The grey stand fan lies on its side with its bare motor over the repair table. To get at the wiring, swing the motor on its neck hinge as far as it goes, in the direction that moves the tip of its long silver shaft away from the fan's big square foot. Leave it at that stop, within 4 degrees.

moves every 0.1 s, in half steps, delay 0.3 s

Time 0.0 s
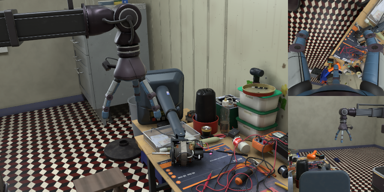C519 R488572429500600500592500539142t500418647i571541647m429541647e464511422

hold
R503500510503504497500
R506500524508510495500
R512498543515518488500
R517496557521526482500
R523492566525532477500
R524488568528534476500
R526484567528536476500
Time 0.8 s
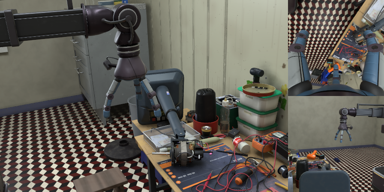C519 R489572432503600504594496534142t500418647i571541647m429541647e463511423

R528480563528536476500
R530476558528536476500
R531474554528534476500
R531470550528534476500
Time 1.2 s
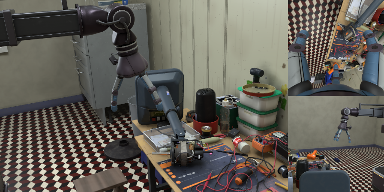C519 R493571444518597516597480514142t500418647i571541647m429541647e459511426

R530466545528534476500
R530464539528534476500
R530460534528534476500
R529458530528536476500
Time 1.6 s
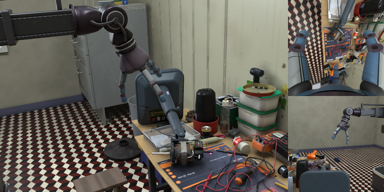C519 R499566453535590525594467490142t500418647i571541647m429541647e454511429

R529456526528536476500
R527454520528536476500
R524452515528534476500
R522450510528534476500
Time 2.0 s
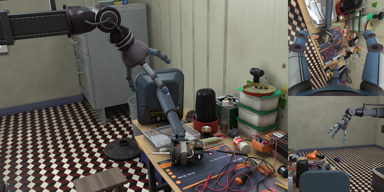C519 R505560460552580530584458466142t500418647i571541647m429541647e449511432

R521448506528534476500
R519448501528534476500
R517446495526534475500
R512448491526534475500
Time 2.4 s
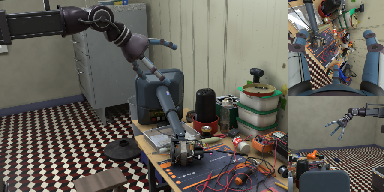C519 R510552463568567529569455443142t500418647i571541647m429541647e445511435

R509450488525532477500
R505458487521528482500
R502466488516522485500
R500478494512514490500
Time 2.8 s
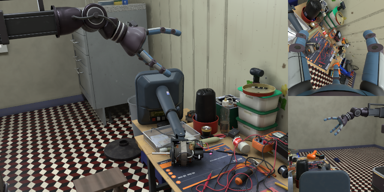C519 R513543462582552523549457424142t500418647i571541647m429541647e440511437

R499486496
R501494498
hold
hold
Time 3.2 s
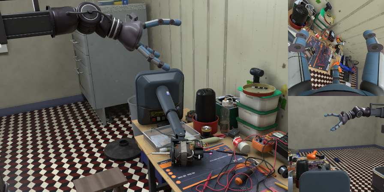C519 R514537460589542517534462414142t500418647i571541647m429541647e437511438

R500500500
R500504500
R500512500e500512500
R500524500e500524500
R500534500e500534500
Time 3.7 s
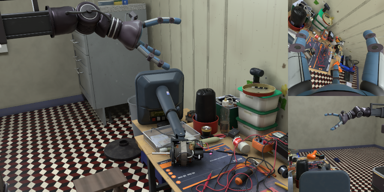C519 R514536460590541516533463413142t500418647i571541647m429541647e437511438

R500544500e500544500
R500554500e500550500
R500562500e502556501
R500572500e504558501
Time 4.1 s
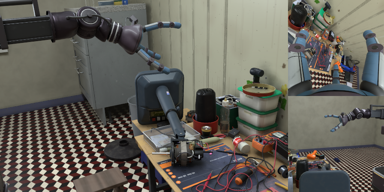C519 R514540460590541516533463413142t500418647i571541647m429541647e437514438

R500570500e504558501
R500568500e502558501
R498564499e500558500
R498562499e500558500
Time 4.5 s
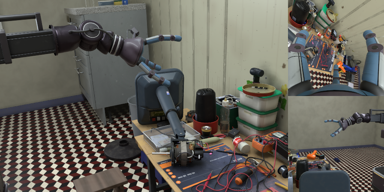C519 R514550460589542516533463413142t500418647i571541647m429541647e437523439

R500564500e500558500
R500564500e502558501
R500564500e502558501
R500564500e500558500
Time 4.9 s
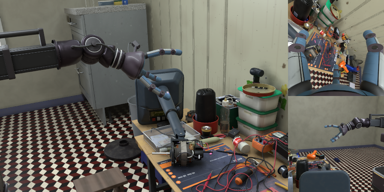C519 R514561460589543516534463413142t500418647i571541647m429541647e437533439

R500564500e502558501
R500564500e502558501
R500564500e500558500
R501564498e500558500
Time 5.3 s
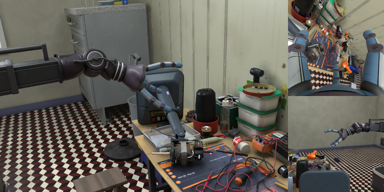C519 R514571460589543516534463413142t500418647i571541647m429541647e437543439

R501564498e500558500
R500562500e500558500
R500564500e500558500
R500562500e499558502
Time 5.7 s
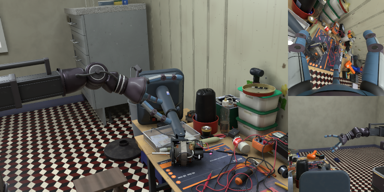C519 R514581460589543516534463413142t500418647i571541647m429541647e437553439

R500562500e500558500
R500564500e500558500
R500564500e500558500
R500562500e500558500
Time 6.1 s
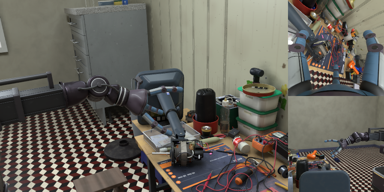C519 R514591460589543516534463413142t500418647i571541647m429541647e437563439

R500562500e500558500
R500560500e498558499
R498554499e497558501
R498546499e496552501
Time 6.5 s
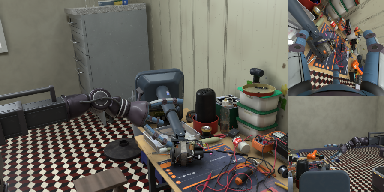C519 R514601460589543516534463413142t500418647i571541647m429541647e437573439

R500534500e497538501
R500520500e500522500
hold
hold
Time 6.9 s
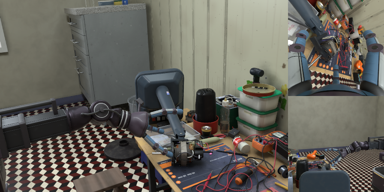C519 R514609460590541516533463413142t500418647i571541647m429541647e437583438

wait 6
R516510504498500506500
R531520507498498510500
R545528512497498514500
R547530511498498516500
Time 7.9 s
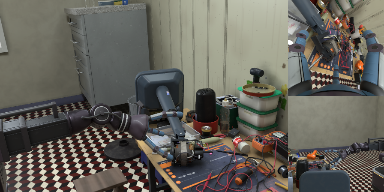C519 R514611460590541516533463413142t500418647i571541647m429541647e436586438

R545528512498498516500
R539528510499498515500t500503500i498499500m502499500
R531522509498498512500t500508500i493496500m507496500
R523516506498500510500t500512500i490494500m510494500
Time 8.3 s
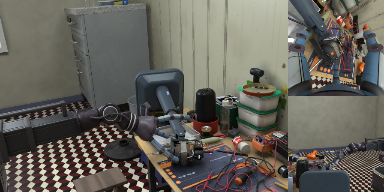C519 R520615461587547517536464414142t500418647i571541647m429541647e444586440

R514508503t500511500i490495500m499500500
Rt500508500i491495500
Rt500506500i491495500
Rt500504500i491494500
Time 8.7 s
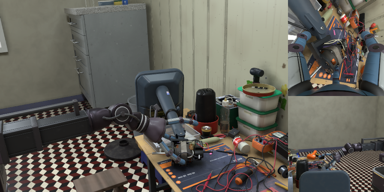C519 R525619463583554517540466415135t500426647i564537647m433539646e452586442

Rt500505499i491495499
R500500500t500502500i491494500
Rt500493500i490494500
Ri489494500m501500500
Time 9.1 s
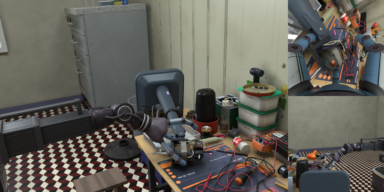C519 R526620463582555517540467415122t500435647i553531647m430540646e453586442

Rt500498500i498499500
Rt500514501i489494498m517491505
Rt500527501i477487494m533481506
Rt500533498i467481487m545474503
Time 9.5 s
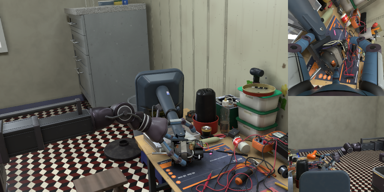C519 R526620463582555516540467415117t500430647i542524647m430540646e453586442

Rt500529498i475485490m544474502
Rt500530496i484491493m547470498
Ri496497499m544469498
Ri500500502
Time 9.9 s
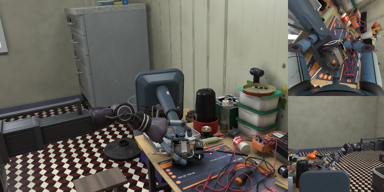C519 R526620463582555516539467414092t500440647i521512642m434540647e453586442

Ri500501502m542466499
hold
Ri499500500m541465499
hold
hold
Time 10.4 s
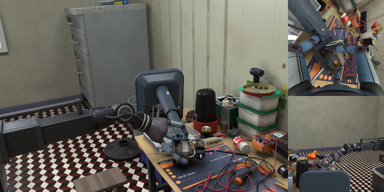C519 R527620463582555516539468414079t500444646i508505637m436543646e453586443

R498498499496492499500i499502500m541464500
R499498502494488498500
R498498506492482497500
R497498508491476497500
R499498508491468497500t500524498i500502501
R502500505492462497500
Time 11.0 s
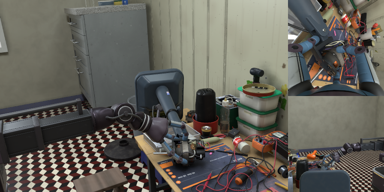C519 R527620463582555518541466415079t500445646i507506636m434541645e454586442

R507500505492458497500m548469501
R512502502494456498500
R515502501494456498500
R516504504494454500500m550470502
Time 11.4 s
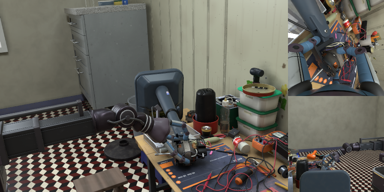C519 R527619464579555527552463423080t500447646i505508636m429540644e455586439

R516504502492454499500
R516504504492454499500i502500503m551470502
R514502503492456499500
R514504503492458499500t499521498i502501503m551471502
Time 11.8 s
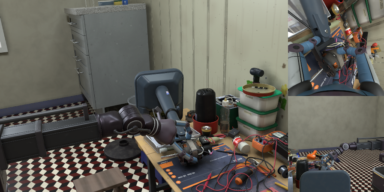C519 R530619465573554543566462435080t500447646i505508635m429541644e461586431

R511504504492462499500
R508504503492466499500
R504504501492472499500t499521497i502502503m552471501
R502504501492478499500
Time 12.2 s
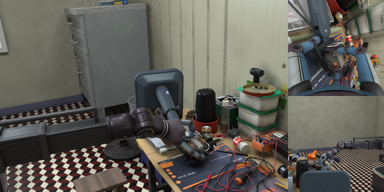C519 R533618466563553557578461451080t500447647i505508635m430542644e469586425

hold
hold
hold
Rt499520497m553472501
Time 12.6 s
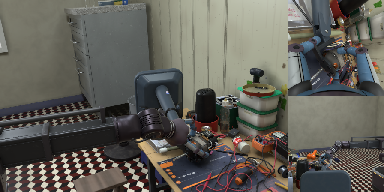C519 R534618467556553563583460460081t500447647i505509635m430542644e474585422

Rt499520497i502502504
Rt499520497
R499508497494492500500t499520497m553472501
R499512496494496504500t499519497
R501514496493498506500t499519497m553472501
R501516496493500506500t498519497m553471501
R503518499494498504500t499510500i500501502m526485506
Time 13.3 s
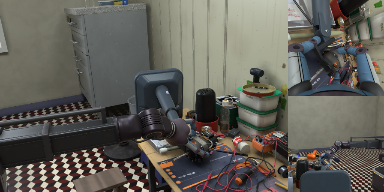C519 R534618467556553563583461459081t500448646i506509635m431543644e475585422

Rt500500501i499500500m499499500
R500512500t500499500i500501500m498499500
Rt500499500i502502501m499500501
R501502498498498499500t500499500m499499501
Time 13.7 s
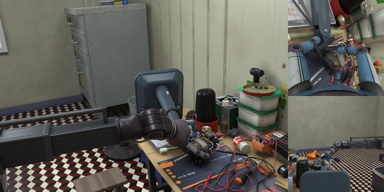C519 R534619467556555562583464458081t500447646i507509635m432545644e476585422

R501496496t500498500i505502502m499499501
R505490493502500494500t500491500i522509508m499497502
R505484491505500491500t500486499i541519510m501495503
R498480482508500490500t500477498i554526507m502495503
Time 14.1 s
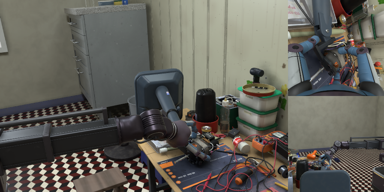C519 R534620467555556563584463459087t500444647i507510635m428547643e476586422

R481472472510500489500t500477498i544522503
R461466454514502486500t500489500i529515501
R444460437516502485500t500498501
R434458425516502485500t500502501
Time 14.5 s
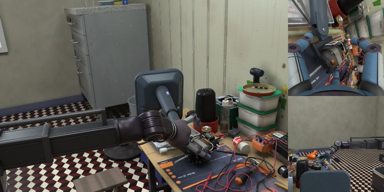C519 R535617465557551564582461458129t500425646i550530646m428542646e475586420

R429458421516500485500t500501501
R433462427514500486500
R444470439510500489500
R461478456507500492500
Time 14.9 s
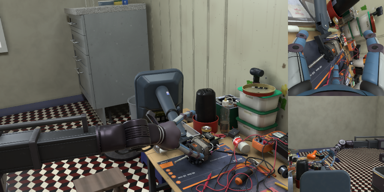C519 R526611455562541567578458454142t500418646i571541647m429541647e465586410

hold
R493494491503500499500
hold
hold
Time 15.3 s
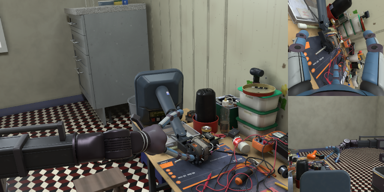C519 R517606445564532570575456451142t500418647i571541647m429541647e453586400

hold
hold
hold
hold
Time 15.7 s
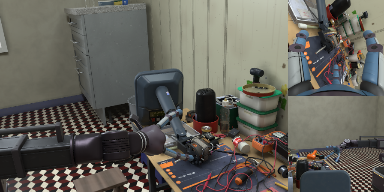C519 R516605444564532570575456451142t500418647i571541647m429541647e452586399

hold
hold
hold
hold
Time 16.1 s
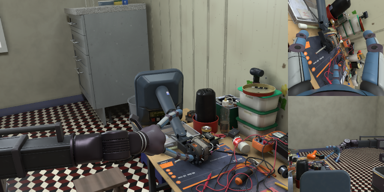C519 R516605444564532570575456451142t500418647i571541647m429541647e452586399

done
